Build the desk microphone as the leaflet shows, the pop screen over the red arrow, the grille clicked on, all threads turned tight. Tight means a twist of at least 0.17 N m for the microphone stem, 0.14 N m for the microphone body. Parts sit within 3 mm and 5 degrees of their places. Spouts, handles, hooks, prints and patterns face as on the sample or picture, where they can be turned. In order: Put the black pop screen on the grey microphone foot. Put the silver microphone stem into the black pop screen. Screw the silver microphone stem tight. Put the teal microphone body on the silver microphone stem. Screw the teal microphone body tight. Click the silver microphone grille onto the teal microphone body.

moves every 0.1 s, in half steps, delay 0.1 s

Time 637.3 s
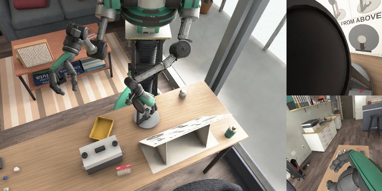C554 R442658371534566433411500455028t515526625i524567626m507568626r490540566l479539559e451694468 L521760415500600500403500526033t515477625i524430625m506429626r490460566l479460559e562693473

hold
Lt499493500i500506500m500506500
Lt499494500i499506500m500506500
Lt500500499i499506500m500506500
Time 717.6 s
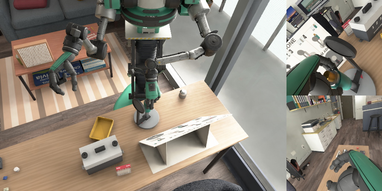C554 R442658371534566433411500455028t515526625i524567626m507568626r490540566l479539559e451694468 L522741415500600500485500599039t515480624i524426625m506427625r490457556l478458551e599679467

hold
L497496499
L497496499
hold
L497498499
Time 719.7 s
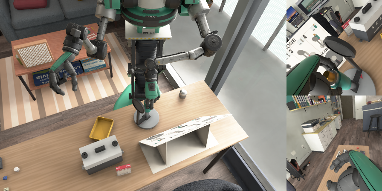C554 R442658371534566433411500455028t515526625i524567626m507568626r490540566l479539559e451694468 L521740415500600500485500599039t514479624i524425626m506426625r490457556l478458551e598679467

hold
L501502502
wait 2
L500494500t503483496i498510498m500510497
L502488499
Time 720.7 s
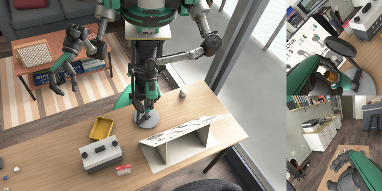C554 R442658371534566433411500455028t515526625i524567626m507568626r490540566l479539559e451694468 L522740415500600501486499599039t516480624i524425625m506427625r490457556l478458551e599679467

hold
L500500500
hold
L500502500
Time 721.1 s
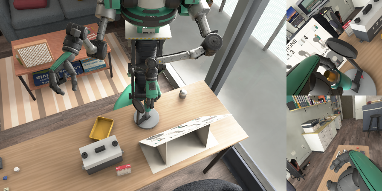C554 R442658371534566433411500455028t515526625i524567626m507568626r490540566l479539559e451694468 L522739415500600500485500599039t516480624i523425625m506427625r490457556l478458551e599679467

Lt500483497i499509499m500508498
hold
hold
hold
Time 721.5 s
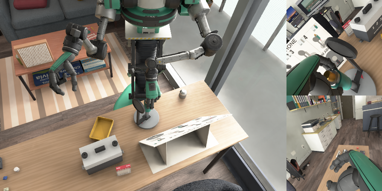C554 R442658371534566433411500455028t515526625i524567626m507568626r490540566l479539559e451694468 L522739415500600501485499599039t516480624i524425626m506426625r490457556l478458551e599679467

L500500500
L500502500
L500502500
L500502500
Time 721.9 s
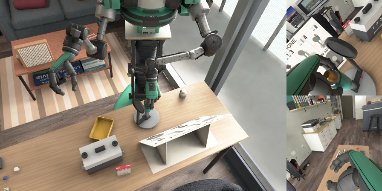C554 R442658371534566433411500455028t515526625i524567626m507568626r490540566l479539559e451694468 L522740415500600501485499599039t516480624i524425626m506426625r490457556l478458551e599679467

L500502500
L500502500
L500502500
hold
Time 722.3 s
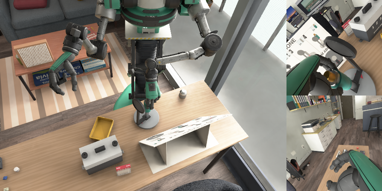C554 R442658371534566433411500455028t515526625i524567626m507568626r490540566l479539559e451694468 L522740415500600500485500599039t515480624i524426626m506427625r490457556l478458551e599679467

L500502500
hold
L502498499
hold
L500498500
L497496499
L499496498
L499498498
L499500498t500482496
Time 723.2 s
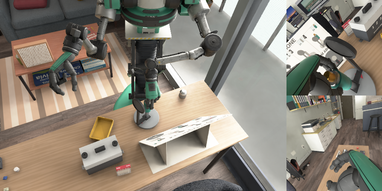C554 R442658371534566433411500455028t515526625i524567626m507568626r490540566l479539559e451694468 L522740415500600501485499599039t515480624i524426626m506427625r490457556l478458551e598679467

L500502500
L500504500
hold
L500504500
hold
hold
L501502502
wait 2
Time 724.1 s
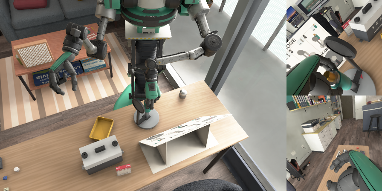C554 R442658371534566433411500455028t515526625i524567626m507568626r490540566l479539559e451694468 L521740415500600500485500599039t515480624i524426626m506427625r490457556l478458551e598680467

L500500500
L499498503
L500498504
L502496504
L501496502
L498498501
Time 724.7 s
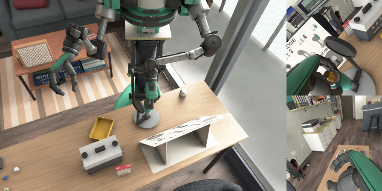C554 R442658371534566433411500455028t515526625i524567626m507568626r490540566l479539559e451694468 L522740415500600501485500599039t515479624i524425626m506426626r490457556l478458551e599680467

L498500501
hold
L500502500
L501504502
hold
L501502502
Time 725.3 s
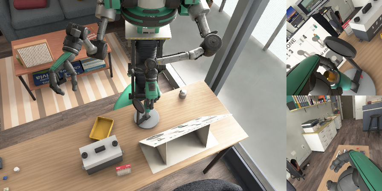C554 R442658371534566433411500455028t515526625i524567626m507568626r490540566l479539559e451694468 L521740415500600500485500599039t515479624i524425626m506426625r490457556l478458551e599680467

L503500501
L504498500
L504498500
L504496498
L502496499
L501498497
L502500499
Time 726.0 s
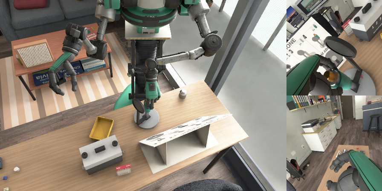C554 R442658371534566433411500455028t515526625i524567626m507568626r490540566l479539559e451694468 L522740415500600501486499599039t515480624i524425626m506426625r490457556l478458551e599680467

L502502499
L502504499
hold
L503502497
L505500496
L501498497
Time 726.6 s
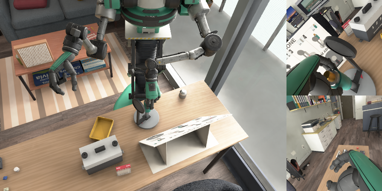C554 R442658372534566433411500455028t515526625i524567626m507568626r490540566l479539559e451694468 L522740415500600500486500599039t515480624i524426626m506427625r490457556l478458551e599680467

L500500500
hold
L500502500
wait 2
L498500496
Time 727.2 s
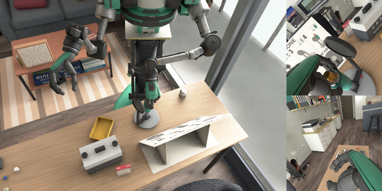C554 R442658371534566433411500455028t515526625i524567626m507568626r490540566l479539559e451694468 L522740415500600500485500599039t515480624i524426626m506427625r490457556l478458551e599680467

L499498498
L500500500
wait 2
L500502500
L497500499
L496498500
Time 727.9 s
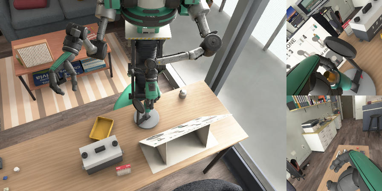C554 R442658371534566433411500455028t515526625i524567626m507568626r490540566l479539559e451694468 L521740415500600500485500599039t514480624i524426626m506427625r490457556l478458551e598680467

hold
L497496499t503482496
L496496502
hold
L497498503
L497500503
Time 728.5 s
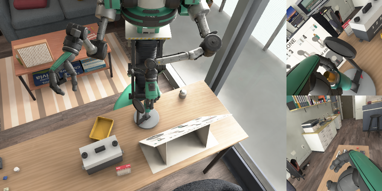C554 R442658371534566433411500455028t515526625i524567626m507568626r490540566l479539559e451694468 L521740415500600500485500599039t514480624i524426626m506427625r490457556l478458551e598680467

L496502502
L496504502
L497502503
L495500504
L495498504
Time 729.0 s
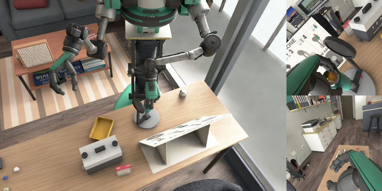C554 R442658371534566433411500455028t515526625i524567626m507568626r490540566l479539559e451694468 L521740415500600500485500599039t514480624i524426626m506426625r490457556l478458551e598680467

L497498503
L499500503
L499502503
hold
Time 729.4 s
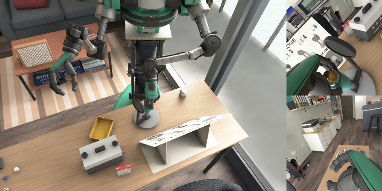C554 R442658371534566433411500455028t515526625i524567626m507568626r490540566l479539559e451694468 L521740415500600500485500599039t514480624i524425626m506426625r490457556l478458551e598680467

L499504503
L497502503
L500500504
hold
L502500504
hold
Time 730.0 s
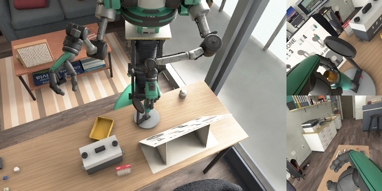C554 R442658371534566433411500455028t515526625i524567626m507568626r490540566l479539559e451694468 L521740415500600500485500599039t515479624i524425626m506426625r490457556l478458551e599680467

L501502502t503484497i499510498
hold
L502500504
L502500506
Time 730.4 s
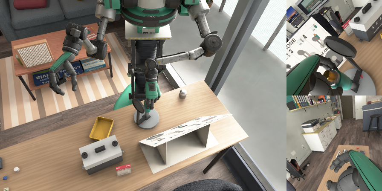C554 R442658371534566433411500455028t515526625i524567626m507568626r490540566l479539559e451694468 L522740415500600500485500599039t516479624i524425626m506426625r490457556l478458551e599680467

L501500502
hold
L501502502
Lt500484497i498511498
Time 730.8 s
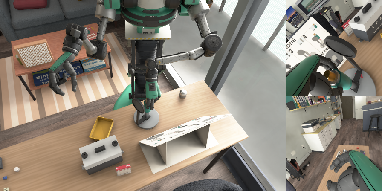C554 R442658371534566433411500455028t515526625i524567626m507568626r490540566l479539559e451694468 L522740416500600500485500599039t517479624i524425626m506426625r490457556l478458551e599680467

hold
L501500502
L503498501
hold
L503500501
L503502501
L502502499
L502504499
L504502500t499484496
L506500500
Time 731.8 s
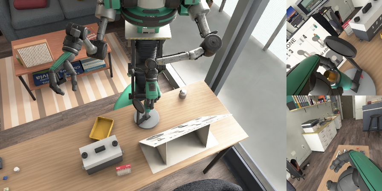C554 R442658371534566433411500455028t515526625i524567626m507568626r490540566l479539559e451694468 L522740415500600500486500599039t516480624i524425626m506427625r490457556l478458551e599680468

L508498499
L507496497
L504496498
L501498497
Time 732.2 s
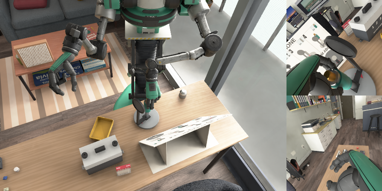C554 R441658371534566433411500455028t515526625i524567626m507568626r490540566l479539559e451694468 L522740415500600501486499599039t516480624i524425626m506427625r490457556l478458551e599680468

L502500499
L504500498
L502502499
L504502498
L506502498t498483497i499509499
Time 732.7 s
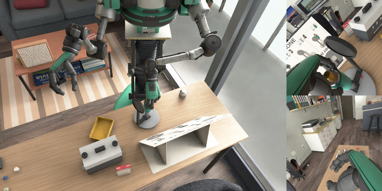C554 R442658371534566433411500455028t515526625i524567626m507568626r490540566l479539559e451694468 L522740415500600501485500599039t516480624i524426625m506427625r490457556l478458551e599680468

L507500495
L503498497
L502500499
hold
L502502499
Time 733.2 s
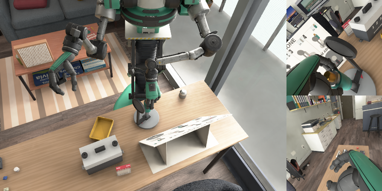C554 R442658371534566433411500455028t515526625i524567626m507568626r490540566l479539559e451694468 L522740415500600501485499599039t515481624i524426626m506428625r490457556l478458551e599680468

hold
L502500499
L503498497
L501498497
hold
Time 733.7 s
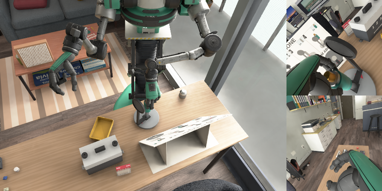C554 R442658371534566433411500455028t515526625i524567626m507568626r490540566l479539559e451694468 L522740415500600501485499599039t515481624i524427626m506428625r490457556l478458551e599680468

L499500498
hold
L502502499
L501502497
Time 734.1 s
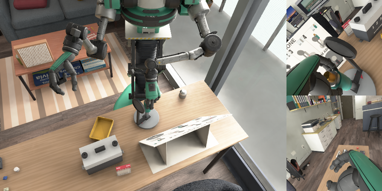C554 R442658371534566433411500455028t515526625i524567626m507568626r490540566l479539559e451694468 L521740415500600501485499599039t514481624i524427626m506428625r490457556l478458551e598681467

L500500496
L499498498
hold
L499500498t502481496i499507498m501506498
L500502500
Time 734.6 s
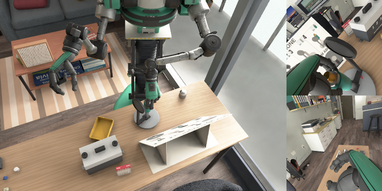C554 R442658371534566433411500455028t515526625i524567626m507568626r490540566l479539559e451694468 L521740415500600501485499599039t513481624i524427626m506428625r490457556l478458551e598681467

hold
L499500498
L497498497
L497498499
Lt503482496
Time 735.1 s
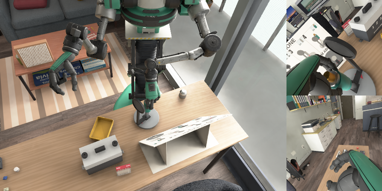C554 R442658371534566433411500455028t515526625i524567626m507568626r490540566l479539559e451694468 L521740415500600501485499599039t513481624i524426625m507427625r490457556l478458551e598681467

L498500501
L498502501
L497502499
L497500497
L496498500
L496498502
L496500502t504482496m499507498
hold
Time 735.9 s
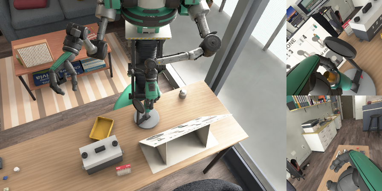C554 R442658371534566433411500455028t515526625i524567626m507568626r490540566l479539559e451694468 L521740415500600501485499599039t514480624i524426625m507427625r490457556l478458551e598681467

L497502503
hold
L496500502
L496498502t504483497i498510499m501508498
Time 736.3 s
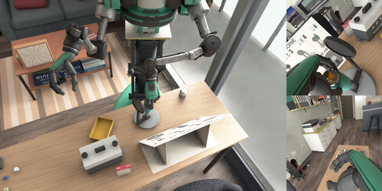C554 R442658371534566433411500455028t515526625i524567626m507568626r490540566l479539559e451694468 L521741415500600500485500599039t514480624i524426625m506426625r490457556l478458551e598681468

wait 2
L498500501
L498502501
L496502502
L495500504
L496498502
L498500501
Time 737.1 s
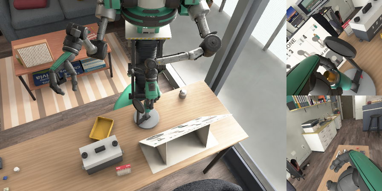C554 R442658371534566433411500455028t515526625i524567626m507568626r490540566l479539559e451694468 L521740415500600500485500599039t515480624i523425626m506426625r490457556l478458551e598681468

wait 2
L498502501
L497500503
L497498503
hold
L499500503
